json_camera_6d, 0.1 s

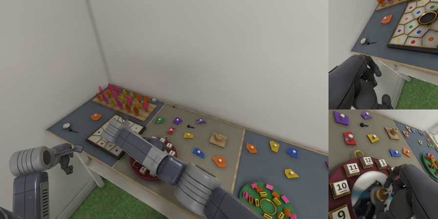R -45 200 676, 4 75 66, 98 -16 12, 19, tips 18 23 107, 18 69 108, 6 44 64, -10 41 57, -22 41 52. L -373 217 628, 2 75 66, 38 61 -70, 25, tips 16 -19 106, 16 -75 107, 6 -44 74, -10 -40 66, -21 -39 60. Base. Camera 1412, -2 -75 -66
{"right": {"position": [-0.045, 0.200, 0.676], "rotation": [-0.198, -0.645, 0.738, 0.979, -0.162, 0.122], "gripper": 0.019, "thumb": [0.018, 0.023, 0.107], "index": [0.018, 0.069, 0.108], "middle": [0.006, 0.044, 0.064], "ring": [-0.010, 0.041, 0.057], "little": [-0.022, 0.041, 0.052]}, "left": {"position": [-0.373, 0.217, 0.628], "rotation": [0.927, -0.261, 0.270, 0.375, 0.609, -0.699], "gripper": 0.025, "thumb": [0.016, -0.019, 0.106], "index": [0.016, -0.075, 0.107], "middle": [0.006, -0.044, 0.074], "ring": [-0.010, -0.040, 0.066], "little": [-0.021, -0.039, 0.060]}, "base": [0.000, 0.000, 0.000]}

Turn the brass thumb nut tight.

{"right": {"position": [-0.044, 0.199, 0.675], "rotation": [-0.263, -0.637, 0.724, 0.964, -0.204, 0.170], "gripper": 0.018, "thumb": [0.017, 0.024, 0.107], "index": [0.018, 0.069, 0.107], "middle": [0.006, 0.044, 0.071], "ring": [-0.010, 0.041, 0.062], "little": [-0.021, 0.040, 0.056]}, "left": {"position": [-0.373, 0.217, 0.628], "rotation": [0.927, -0.262, 0.270, 0.376, 0.609, -0.699], "gripper": 0.025, "thumb": [0.016, -0.018, 0.107], "index": [0.016, -0.075, 0.107], "middle": [0.006, -0.044, 0.075], "ring": [-0.010, -0.040, 0.067], "little": [-0.021, -0.039, 0.060]}, "base": [0.000, 0.000, 0.000]}
